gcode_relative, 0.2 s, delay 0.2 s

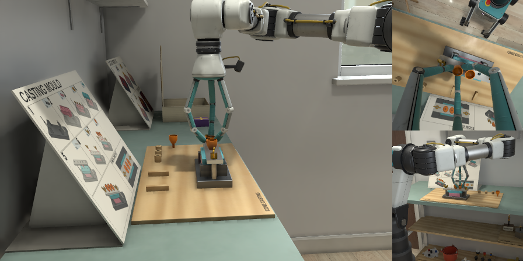R 509 -125 97, 0 1 -100, 9 100 1, 21, tips 0 -17 199, 15 8 199, -15 8 200. Base. Camera 473 851 334, 7 -97 -22, -100 -7 -2

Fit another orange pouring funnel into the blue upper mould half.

G91 G1 X0.0 Y0.0 Z0.0 A0.0 B0.0 C0.0 S24.4
M100 (thumb) 0.0 -5.6 1.1
M100 (index) 6.9 3.6 1.7
M100 (middle) -7.0 4.8 1.6
